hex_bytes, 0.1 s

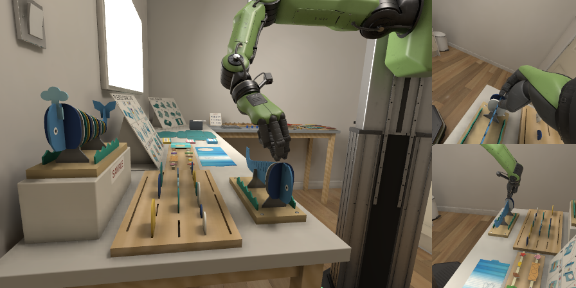R 136 104 489, 30 96 0, 21 -6 -98, 10, tips 14 35 125, 21 60 125, 4 61 125, -10 40 66. Base. Camera 250, 1 18 98, 100 -3 0

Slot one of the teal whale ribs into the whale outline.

75D7EB7AF7CE8148A0DBC800800800800800800800800800800800800800800800
